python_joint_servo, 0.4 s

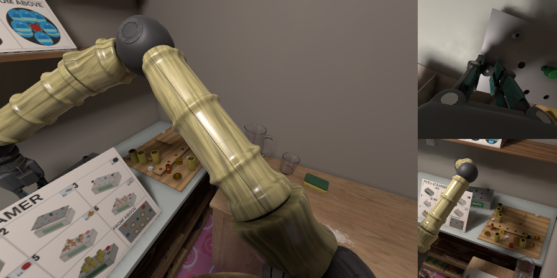R joints 127 -2 53 87 -44 -62 28, 711 210 114, -1 1 -100, 58 -82 -1, 23. Torso joints 532. Base. Camera 121 -53 569, 66 -50 -56, -60 -80 0
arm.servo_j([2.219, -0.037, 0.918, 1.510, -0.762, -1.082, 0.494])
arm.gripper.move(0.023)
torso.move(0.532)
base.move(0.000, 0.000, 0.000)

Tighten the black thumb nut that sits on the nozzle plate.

arm.servo_j([2.328, -0.135, 0.763, 1.507, -0.542, -0.997, 1.213])
arm.gripper.move(0.017)
